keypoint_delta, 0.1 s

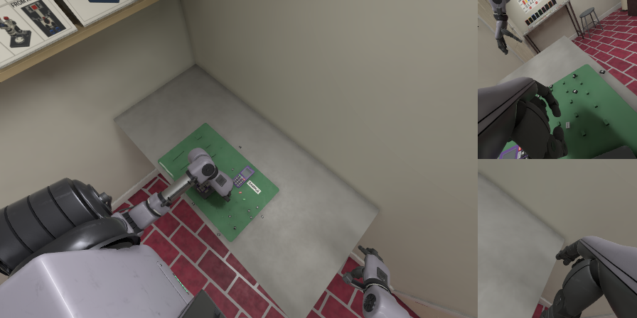R 415 758 -90, 0 100 0, 70 0 71, 96, tips 15 -12 123, 26 105 124, 5 106 125, -16 106 122, -40 102 103. L -75 827 174, -1 100 -4, -78 1 62, 7, tips 15 -31 109, 22 -61 110, 5 -44 74, -11 -40 66, -27 -37 59. Base. Head 45 68. Camera 889, 0 92 38, 100 0 0

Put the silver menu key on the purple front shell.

R500500500500500500500500500t500500500i500500500m500500500r500500500 L517511493500500501486501500t500500500i500500500m500500500r500500500l500500500 B500500500
